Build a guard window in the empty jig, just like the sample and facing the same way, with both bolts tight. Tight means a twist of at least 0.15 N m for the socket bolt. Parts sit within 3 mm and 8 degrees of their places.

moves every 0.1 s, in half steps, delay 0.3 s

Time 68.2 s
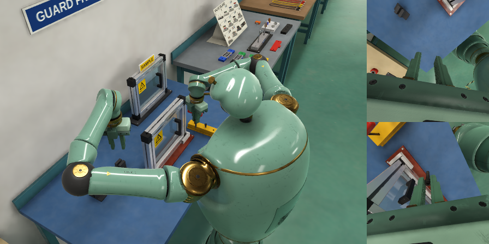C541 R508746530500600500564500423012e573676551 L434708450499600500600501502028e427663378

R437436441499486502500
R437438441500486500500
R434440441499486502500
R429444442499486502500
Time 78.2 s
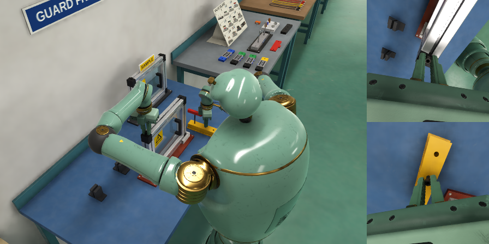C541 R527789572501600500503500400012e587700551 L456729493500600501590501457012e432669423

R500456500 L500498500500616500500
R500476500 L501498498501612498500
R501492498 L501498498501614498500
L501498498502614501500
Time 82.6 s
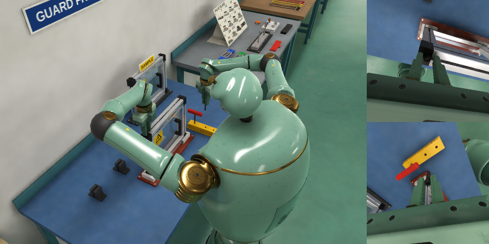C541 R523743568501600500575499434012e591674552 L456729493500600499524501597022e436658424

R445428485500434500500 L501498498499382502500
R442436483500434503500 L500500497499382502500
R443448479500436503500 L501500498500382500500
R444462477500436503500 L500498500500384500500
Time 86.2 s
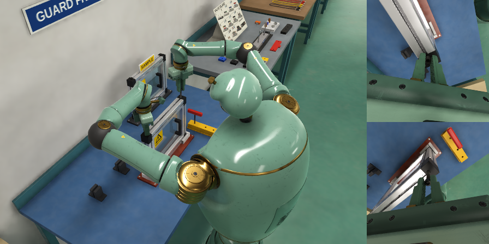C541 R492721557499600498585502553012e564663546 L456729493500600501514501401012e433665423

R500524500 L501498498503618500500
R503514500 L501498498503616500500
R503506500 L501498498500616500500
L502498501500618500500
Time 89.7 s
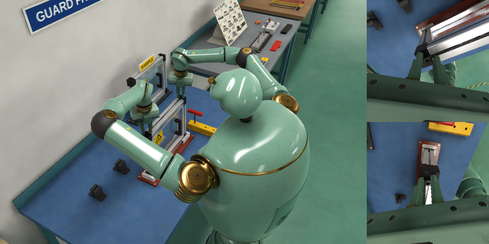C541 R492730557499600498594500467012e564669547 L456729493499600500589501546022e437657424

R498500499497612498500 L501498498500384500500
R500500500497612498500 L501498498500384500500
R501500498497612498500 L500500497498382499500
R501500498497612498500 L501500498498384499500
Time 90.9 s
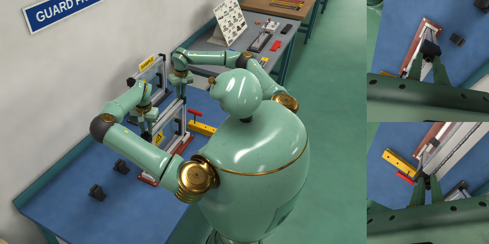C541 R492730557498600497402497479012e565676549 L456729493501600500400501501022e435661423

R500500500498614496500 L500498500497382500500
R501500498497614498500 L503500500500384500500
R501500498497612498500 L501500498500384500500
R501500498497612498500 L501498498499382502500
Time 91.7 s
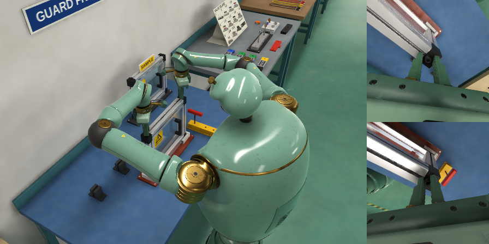C541 R492730557498600499495501600012e564682549 L456729493500600501521501402022e433665423

hold
hold
hold
hold
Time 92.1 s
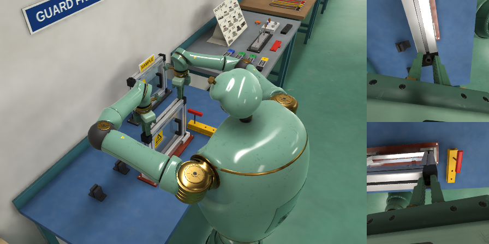C541 R492730557499600499534502594012e564683549 L456729493500600501559501419022e433666423

L501500498
L500502500
hold
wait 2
R501500498500500500515 L501498498500500500478
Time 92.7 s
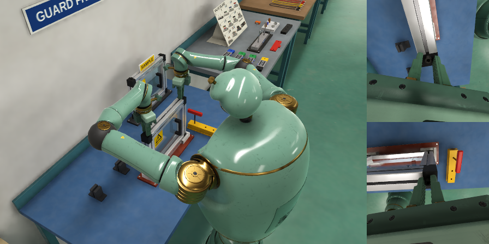C541 R492730557499600499534502594012e564683549 L456729493500600501559501419022e433667423

R501500498500500500510
hold
hold
R500498500500474500500 L500498500500526500500
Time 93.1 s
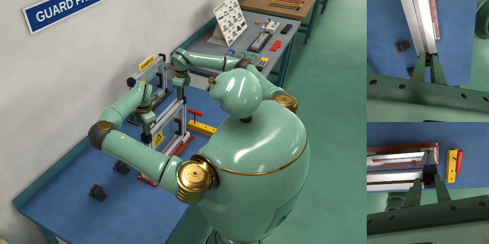C541 R492730557499600499534502594022e564683549 L456729493500600501559501419012e433667423

R500498500502426501500 L501498498500574500500
R500498500502394504500 L501498498500606500500
R501498498502384504500 L501498498500616500500
R501498498503382502500 L500498500500618500500
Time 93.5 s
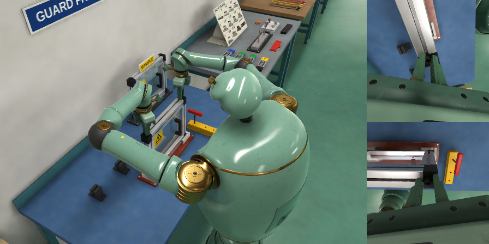C541 R492730557499600499508501600022e564682549 L456729493500600501535501406012e433666423

R501500498503384502500 L500498500501616498500
R500498500503382502500 L500498500503618500500
R500498500503384502500 L503498500503616500500
R501498498502384504500 L503498500502616501500
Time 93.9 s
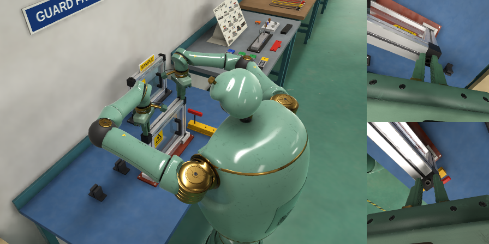C541 R492730557498600498427500569022e565678549 L456730493501600500449501414012e434663423

R501500498502384504500 L502498501500618500500
R500498500503382502500 L502498501501618498500
R500498500503382502500 L500498500503616500500
R500498500503384502500 L500498500503616500500
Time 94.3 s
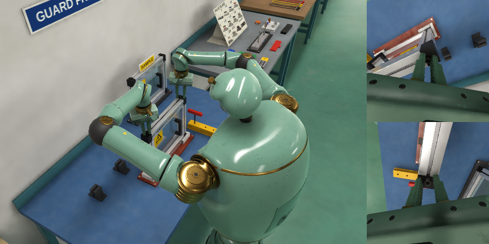C541 R492730557498600497401497487022e565675549 L456730493501600499401501486012e435661424

R503500500503382502500 L501498498500618500500
R501500498502382504500 L501498498500618500500
R501498498502384504500 L500498500501616498500
R501498498503384502500 L500498500501618498500
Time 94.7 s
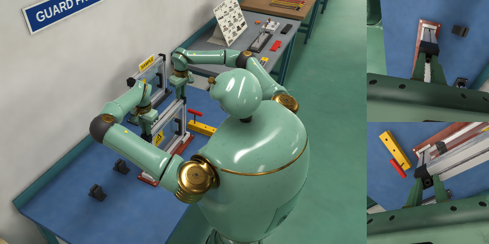C541 R492730557499600497450497414022e564672548 L456730492500600499428501569012e435660424

R500498500503382502500 L500498500502618501500
R500498500503382502500 L500496500502618501500
R501498498502384501500 L501496498500616500500
R501498498502384501500 L503496500500616500500
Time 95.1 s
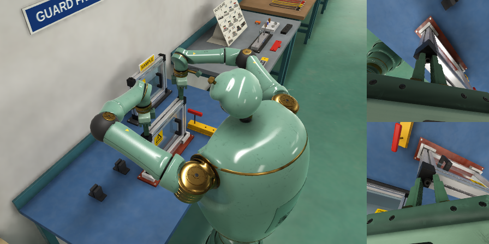C541 R492730557499600497536498407022e564669548 L456730493500600499509501600012e436658424

R501498498502382504500 L503496500500618500500
R503500500503410502478 L500496500500590500515
R502500501502458501500 L500496500500542500510
L501498498500510500500
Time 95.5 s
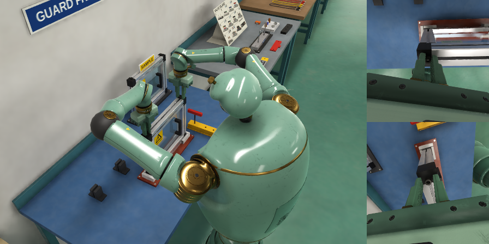C541 R492730557499600497595500470022e563667547 L456730493499600500583501555012e436657424

hold
R501498498498528499500 L500500500500472500500
R501498498498574499500 L500500500500424500500
R501498498497606498500 L501500498500394500500
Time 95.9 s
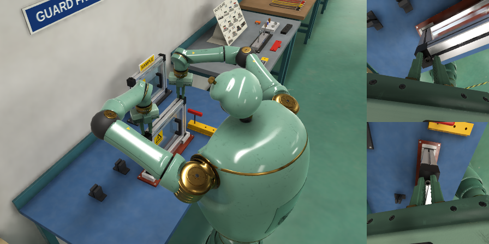C541 R492730557499600498599500488012e563667547 L456729493499600500592501538022e437657424

R501498498497614498500e502516504 L502498497500386500500
R501498498497616498500 L501498498500382500500e500500500
R501498498497618498500 L501500498500382500500
R501498498497618498500 L501500498500382500500
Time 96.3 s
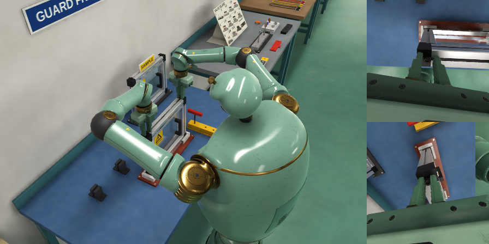C541 R492730557499600497568498426012e564669547 L456729493499600499545501589022e436658424

R501498498498618496500 L501500498498382499500
R501498498497616498500 L501498498498384499500
R501498498497618498500 L501498498500382500500
R501498498497618498500 L501498498499382502500
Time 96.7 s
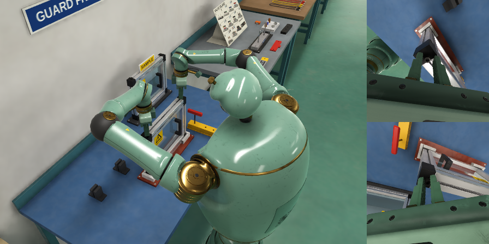C541 R492730557498600497485497401012e564671548 L456729493500600499458501591022e436658424

R500498500497618498500 L501500498499382502500
R501498498497616498500 L500500500500384500500
R501498498497616498500 L501500498500384500500
R500498500497616498500 L501498498500384500500
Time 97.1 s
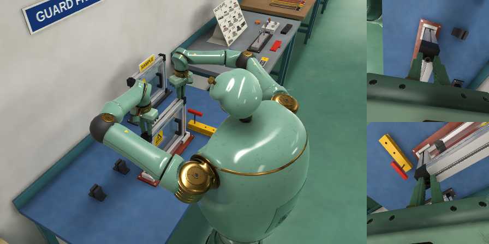C541 R492730557498600497413497451012e565674549 L456729493501600499403501523022e435660424

R501498498497616498500 L501498498499384502500
R501498498497618498500 L500500500499382502500
R501498498497618498500 L502500501500382500500
R501498498498616496500 L501500498498384499500
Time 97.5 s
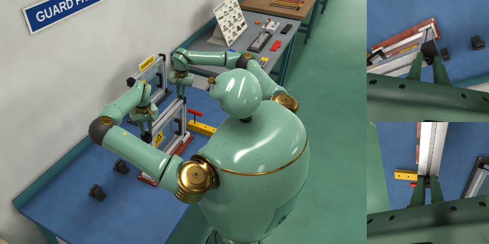C541 R492730557497600498407498537012e565677549 L456729493501600500421501439022e434662423

R501498498497618495500e494522498 L501498498498382499500
R501498498497616498500 L501498498499384502500
R501498498497616498500 L501500498499384502500
R501498498497590498500 L501500498500410500500
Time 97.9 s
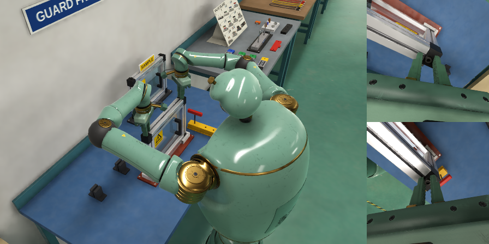C541 R492730557499600499472501596012e564681549 L456729493501600501499501400022e433665423

R501498498498542499500 L500500497500458500500
L500498500
hold
hold
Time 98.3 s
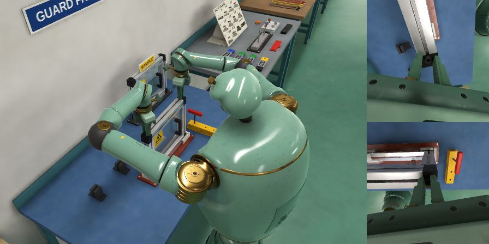C541 R492730557499600499534501594012e563684549 L456730493500600501558501419022e433667423

hold
hold
hold
R504498498
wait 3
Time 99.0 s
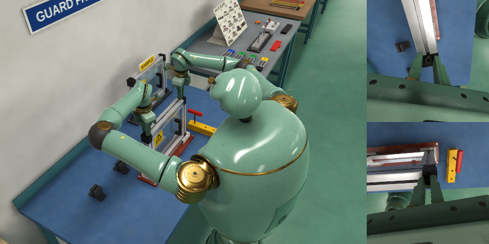C541 R492730557499600499534501594012e564684549 L456729493500600501558501419022e433667423

R501498498500500500514 L501500498500500500478
R501498498500500500510
hold
hold
R500500500500474500500 L500498500500526500500
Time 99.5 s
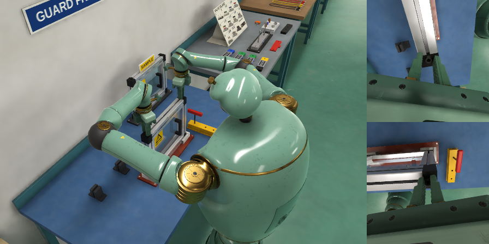C541 R492730557499600499534501594024e564684549 L456729493500600501558501419012e433667423

R500500500502426501500 L500498500500574500500
R500498500502394504500 L500498500500606500500
R500498500502384504500 L501498498503614500500
R501498498503382502500 L503498500503616500500
